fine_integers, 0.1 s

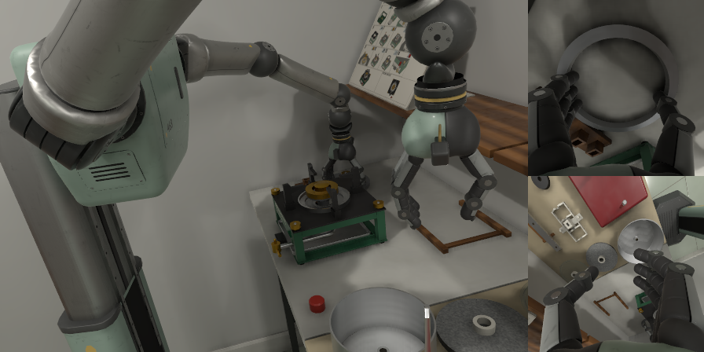R 524 -219 1143, -1 0 -100, -96 27 1, 51, tips 0 -35 145, 23 33 146, 0 34 147, -23 33 147. L 494 617 821, -3 1 -100, 83 -56 -3, 111, tips 0 65 146, 23 -59 147, 0 -64 148, -23 -59 147. Base. Camera 340 -740 1448, -8 92 -38, 99 2 -17
52419,-21928,114337,19024,-24962,-76,5100,0,-3479,14503,2303,3309,14638,0,3391,14656,-2303,3346,14682,49420,61683,82085,-27516,-14656,244,11130,0,6507,14627,2303,-5882,14731,0,-6393,14824,-2303,-5896,14712,0,0,0

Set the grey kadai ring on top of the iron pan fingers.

52414,-21867,114370,19028,-24966,-64,5161,0,-3515,14507,2303,3301,14713,0,3358,14651,-2303,3361,14606,49460,61744,83483,-27473,-14632,285,12610,0,8870,13631,2303,-7226,14375,0,-7729,14350,-2303,-7279,14353,5,-1,-2
